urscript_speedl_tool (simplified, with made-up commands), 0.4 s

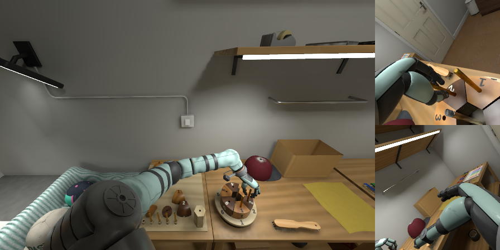R 420 464 -69, -25 2 97, 97 -6 25, 81, tips 13 -10 103, 18 89 104, 3 90 105. L 286 584 365, 7 99 -9, -87 10 48, 12, tips 12 -27 104, 18 -51 105, 3 -53 105. Base. Head 46 28. Camera 1539, -1 48 88, 100 1 0

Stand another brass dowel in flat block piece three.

right: speedl(in_tool([0.000, 0.000, 0.000, 0.00, 0.00, 0.00]), a=5)
right: rq_move(0)
right: set_thumb([0.000, 0.000, 0.000])
right: set_index([0.000, 0.000, 0.000])
right: set_middle([0.000, 0.000, 0.000])
left: speedl(in_tool([0.000, -0.002, -0.030, 0.00, 0.00, 0.00]), a=5)
left: rq_move(192)
left: set_thumb([0.000, 0.000, 0.000])
left: set_index([0.000, 0.004, 0.000])
left: set_middle([0.002, 0.005, 0.000])
set_base([0.000, 0.000, 0.000])
set_head([0.00, 0.00])
